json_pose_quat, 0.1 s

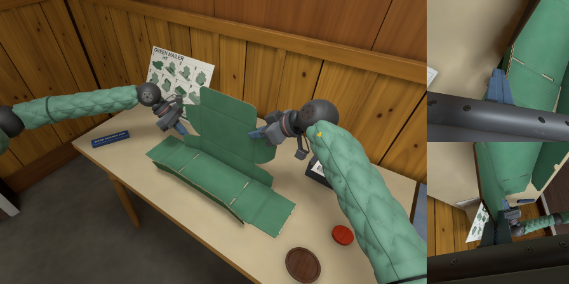R 869 -104 205, 1 77 -64, -100 2 0, 3. L 865 180 55, 18 -60 -78, -96 -29 0, 0. Base. Camera 361 -347 697, 57 45 -69, 60 -80 -2
{"right": {"position": [0.869, -0.104, 0.205], "rotation": [0.302, -0.634, 0.648, 0.297], "gripper": 0.003}, "left": {"position": [0.865, 0.180, 0.055], "rotation": [0.199, 0.757, -0.562, 0.269], "gripper": 0.000}, "base": [0.000, 0.000, 0.000]}

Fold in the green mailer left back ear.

{"right": {"position": [0.870, -0.104, 0.201], "rotation": [0.302, -0.633, 0.649, 0.294], "gripper": 0.000}, "left": {"position": [0.846, 0.170, 0.052], "rotation": [0.154, 0.832, -0.451, 0.283]}}
